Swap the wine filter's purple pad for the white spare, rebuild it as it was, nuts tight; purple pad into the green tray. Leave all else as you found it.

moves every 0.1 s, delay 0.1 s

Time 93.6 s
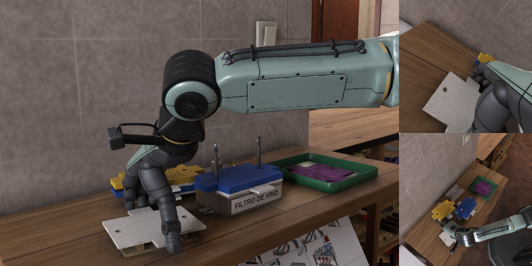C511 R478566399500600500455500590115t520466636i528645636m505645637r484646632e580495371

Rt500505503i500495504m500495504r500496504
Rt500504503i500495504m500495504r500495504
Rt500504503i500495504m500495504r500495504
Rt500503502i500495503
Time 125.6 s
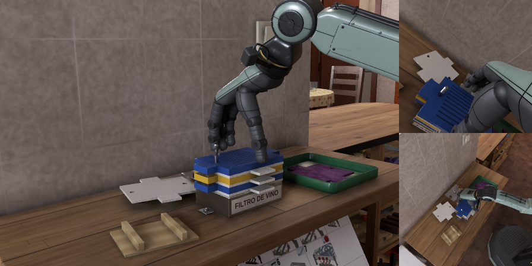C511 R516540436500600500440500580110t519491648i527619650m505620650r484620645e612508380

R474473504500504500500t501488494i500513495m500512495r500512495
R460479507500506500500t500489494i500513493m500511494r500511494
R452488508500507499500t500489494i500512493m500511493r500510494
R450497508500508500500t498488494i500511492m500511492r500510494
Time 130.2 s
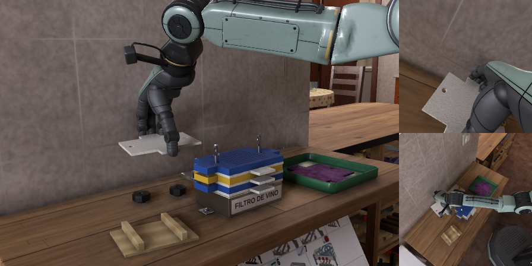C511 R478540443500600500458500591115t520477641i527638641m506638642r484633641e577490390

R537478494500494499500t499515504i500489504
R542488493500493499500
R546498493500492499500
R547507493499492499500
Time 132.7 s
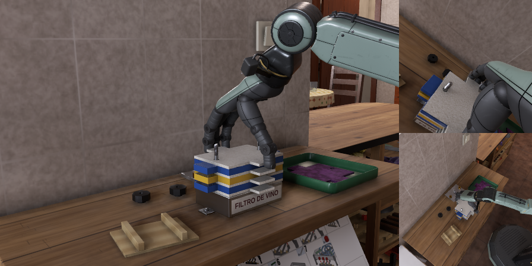C511 R516547436501600499439501580115t520476641i527638641m506638642r484633641e614508379

Rt500502501i500498501m500499501
Rt500499500i500501500m500501500
Rt497500499i500501499m500501499r500501499
R500501500t500499500i500501499r500502499
R500500500t501499499m500501498r500502498
R500495500t502496498i500504497m500504497r500504497
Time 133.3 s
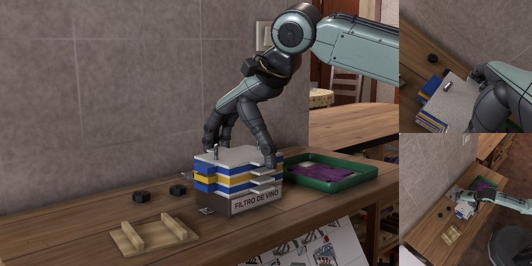C511 R516547436501600499439501580115t519474640i527640639m506640641r484634641e614508379

R500488500t501492495i500506494m500506494r500509494
R500481500t499494496i500505496m500505496r500510493
R500478500t499496498i500502499r500508494
R500480500
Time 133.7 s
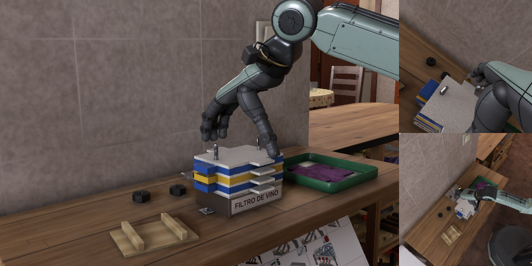C511 R516541436500600500439500580115t520466635i527646635m506646636r484644634e613508380

R500486500500500500500
R500493500
R500498500
hold
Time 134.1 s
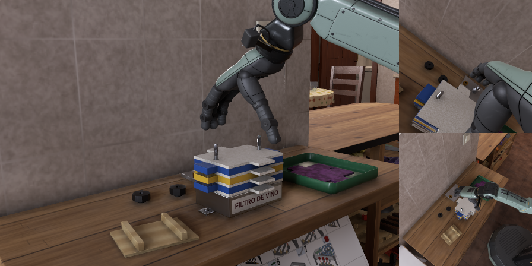C511 R516536436500600500439500580115t519466636i527646636m506646636r484646632e612508380

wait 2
Rt500502501i500497502m500499501r500498501
Rt501508505i502491507m501494505r499477506
Rt500515509i503485511m502487510r500426495
Rt498517510i503485510m502483512r502412466
Rt501513507i502487507m502485509r503433447
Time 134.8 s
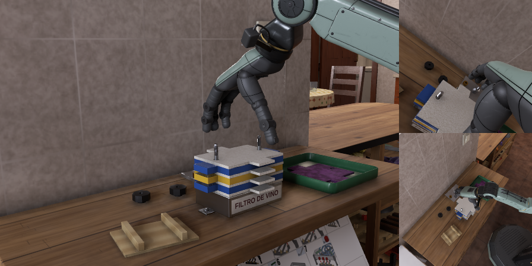C511 R516536436500600500439500580115t520473641i529638642m507640641r483615638e612508380

Rt503507503r503473458
Rt501503501
Rm500499500r501499492
R500499501t498506501i500498500m500498500r500500494
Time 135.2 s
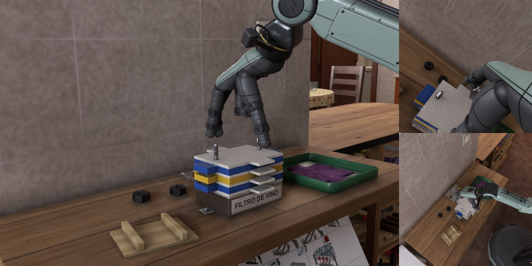C511 R516536436500600500439500580115t521487647i531625649m508626650r486549585e612508380

R499496506500497500500t499510501i500495501m500495500
R497492512500493500500t500512501i500493500m500492500
R496488519500488500500t500511500i500491500m500490500
R495486525500484500500t500511500i500490500m500489500
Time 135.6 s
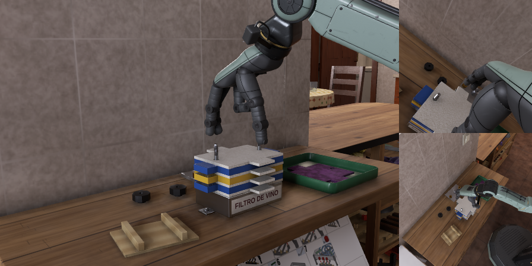C511 R515534438500600500435500576105t519496649i531620650m508621650r486549580e610507382

R494486528500483500500t500511500i500490500m500489500
R494490527500483500500t500511500i500490500m500489500
R494497527500483501500t500511500i500489500m500489500
R494503527500483501500t500511500i500489500m500489500
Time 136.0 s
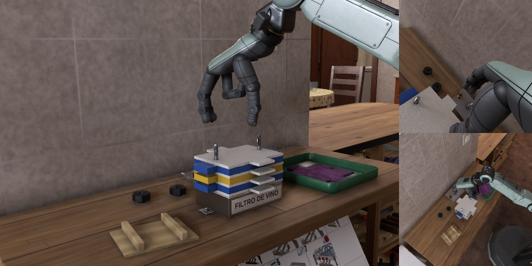C511 R513529450500600500418500557078t519510649i531607650m508607650r486549580e606504391

R495509528500483500500t500510500i500489500m500489500
R495514528500483500500t500509500i500489500m500489500
R494518527500483501500t500502500i500494500m500494500
R494520527500483501500t501506499i499496499m500496499r500500499
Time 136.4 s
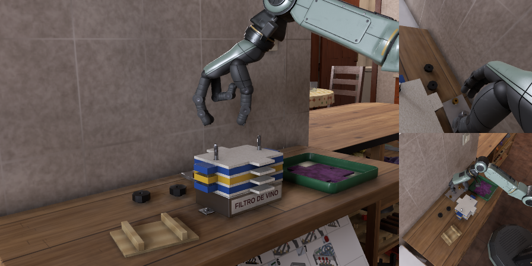C511 R511533462501600499406501533052t519522649i531593650m508593650r486549580e602500401

R495520527501483500500t500498500i500499500m500499500r500499500
R494520526501484500500t500501500i500496500m500496500
R495523523500486501500t500505500i500497500m500497500r500500499
R496524519500488501500t500500501i500499500m500499500r500501500
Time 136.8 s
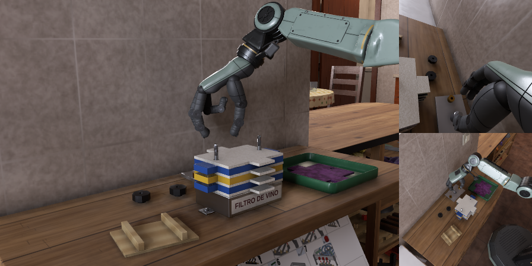C511 R508543475500600500400500505045t519524648i531588650m508588650r486548580e595490416

R498520512501493500500t500501500i500499500m500499500
R499514504501497500500r500500501
R500507500
hold
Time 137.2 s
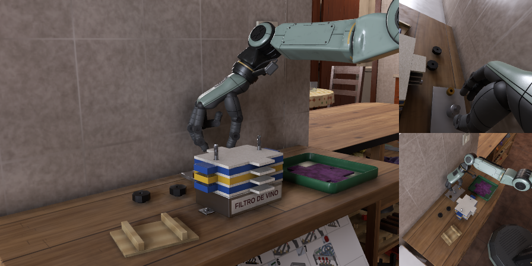C511 R508551480500600500400500495041t519526649i531586650m508586650r486549580e593486421

hold
hold
R500506500500504500500
R499512500500507500500
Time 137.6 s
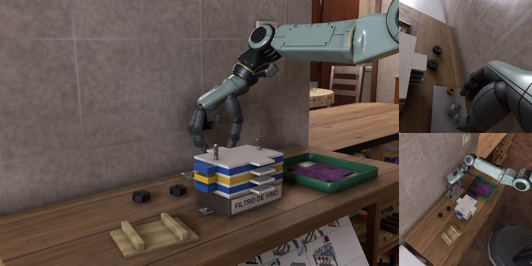C511 R508551480500600500400500496041t519526648i531586650m508586650r486548580e593486421

R499518499500505500500
R500520500
R500517500
R500512501
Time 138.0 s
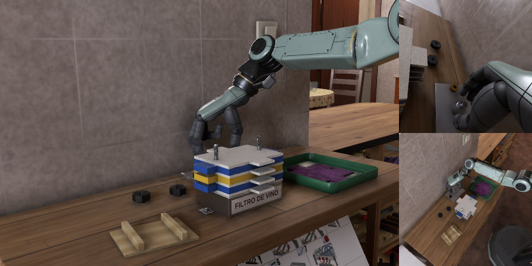C511 R508558480500600500400500502041t519526648i531586650m508586650r486548580e593487420

R500506500
hold
hold
Rt500503500i500497500m500497500
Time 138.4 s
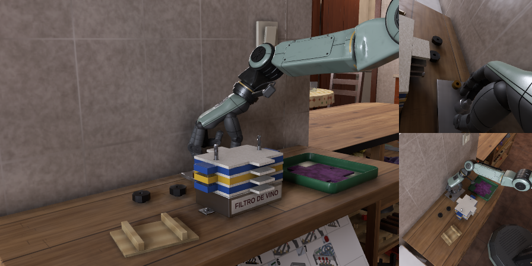C511 R508562480500600500400500502041t519526648i531586650m508586650r486548580e593486420

Rt500506500i500494500m500493500
Rt500509500i500491500m500491500
Rt500511500i500490500m500489500
Rt500510500i500490500m500495500
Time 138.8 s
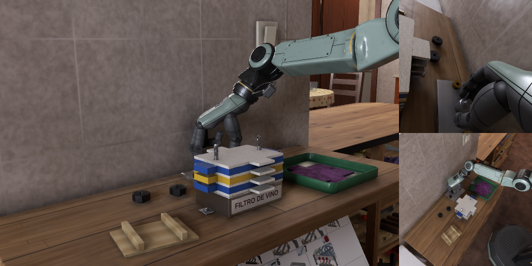C511 R508562480500600500400500502030t520532648i531580650m508580650r486548580e593486420

Rt500503500i500495500m500495500
Rt500504498i499498499m500496498r500500499
Rt502518494i498492497m499490496r500500497
Rt503531488i498486495m499485493r500500496
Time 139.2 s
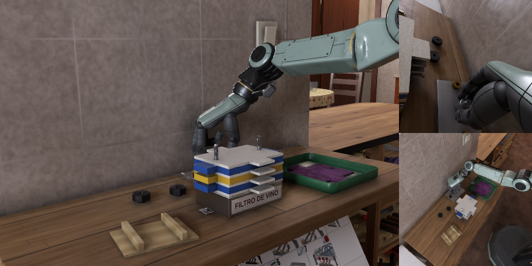C511 R507562480500600500400500502019t519536649i531574650m508575650r486548580e593486420

Rt504534486i498484494m499483492
R500495500t504535486i497483494m499482492r500500497
R500485500m499481492r500500497
R500472499t504533486r500500497
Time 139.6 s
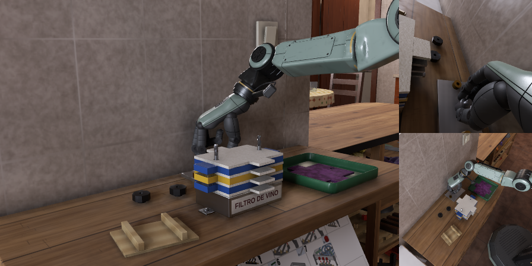C511 R508561480500600500400500502016t520539648i531573650m508574650r486549575e593487420

R501459495t504531487m499482492r500501497
R503454488t503529488i498485494m499484492r500501497
R505453482500499500500t503527490i498486495m500484493r500501497
R506455477t502525490m500485493r500501497
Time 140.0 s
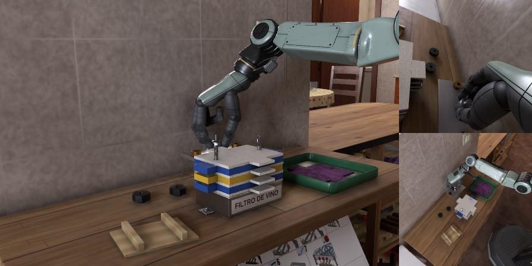C511 R508546477500600500400500502015t520539648i530573650m507574650r486549572e595490416

R507459468499498500500t502525491i498487496r500501497
R510466459t502524491m499486494r500501498
R512474452499498499500i498488496r500501498
R512483449500497499500t501524492r500501499
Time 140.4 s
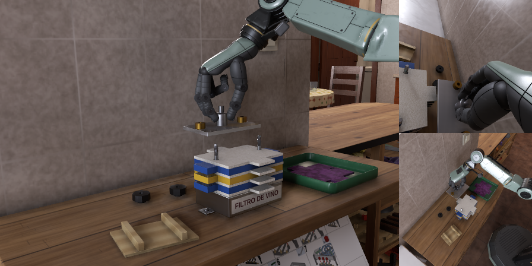C511 R511529464499600500400499500016t520539648i531573650m508574650r486551568e599496408

R512492448t501523492
R512500452499498500500
R509507465499498500500
R505508479
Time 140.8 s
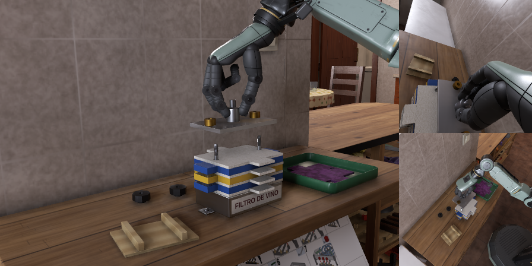C511 R515525441499600501400499497016t520539648i531573650m507574650r486552567e605503396

R502504491499499499500
hold
hold
R500499500
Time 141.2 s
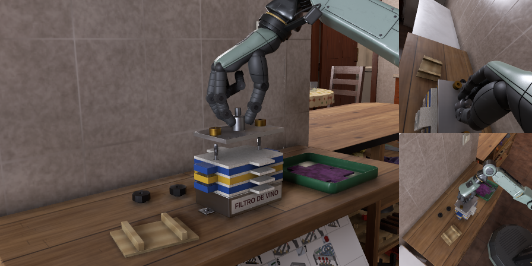C511 R516528436500600500400500496016t520539648i531573650m507574650r486552567e608505392

R501500500
R501503499500497500500
R500506499500496500500
R500508500
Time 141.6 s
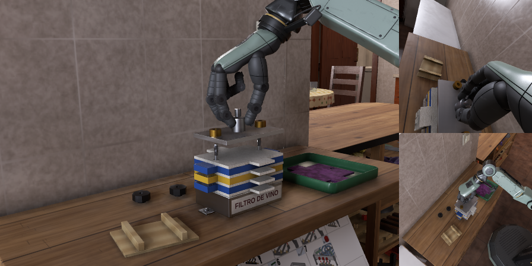C511 R517529436500600500400500494016t520539648i531573650m507574650r486552567e608505392

R500506500
R501502499
hold
hold
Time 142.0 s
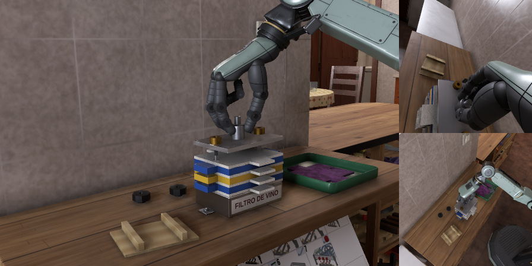C511 R517532436500600500400500492016t520539648i531573650m507574650r486552567e608505392

hold
R500501500
R500504500
R500506500
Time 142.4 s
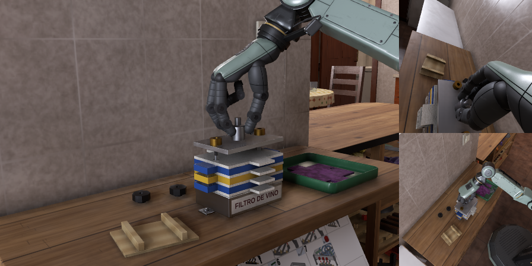C511 R517533436500600500400500492016t520539648i531573650m507574650r486552567e609505392

R501507500
R501508500
R501508500
R500505499
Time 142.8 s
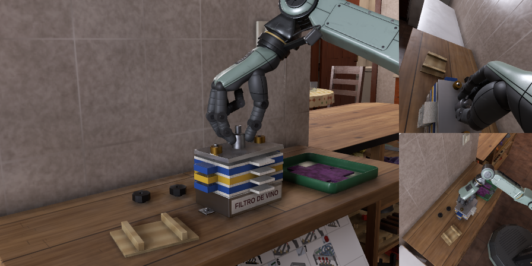C511 R517537436500600500400500492016t520539648i531573650m507574650r486552567e609505391

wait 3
R501500500t500512496i499494498m500493497
Rt500501500i500499500m500499500
Rt500499500i500501500m500501500
hold
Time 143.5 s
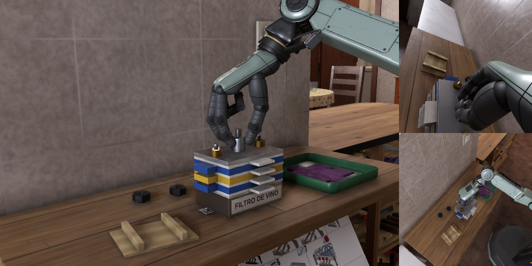C511 R517538436500600500400500492018t520537649i531573650m507575650r486552567e610506391

Rt500500499i500501500m500501500
Rt500499500i500501500m500501500
Rt500495500i500505500m500505500r500500501
Rt500492500i499510499m500509499r500498506
R500500500t500491500i499511500m501511499r500497508
Ri500507500m501506499r500497508
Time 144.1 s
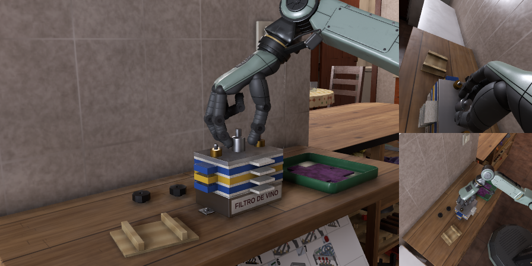C511 R517538436500600500400500492036t520529648i531584650m507584650r486549572e610506391

Rm501502500r500499506
Rr500500504
R500495500r500500503
R500487500
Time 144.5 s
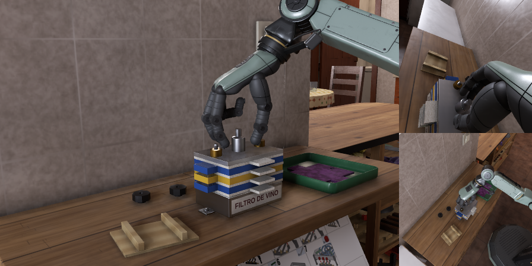C511 R517538435500600500400500492041t520526648i531586650m508587650r486548578e610506391

R500480500
R500475500
R496473502500499500500
R489473504500498500500
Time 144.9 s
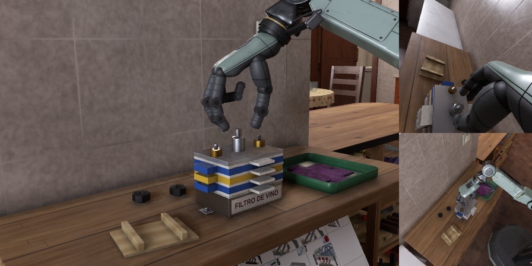C511 R517528436500600500400500492041t520526648i531586650m508586650r486548580e608505392

R478484508499496500500
R465501513499494500500
R459515515500493500500
R461522514500493500500
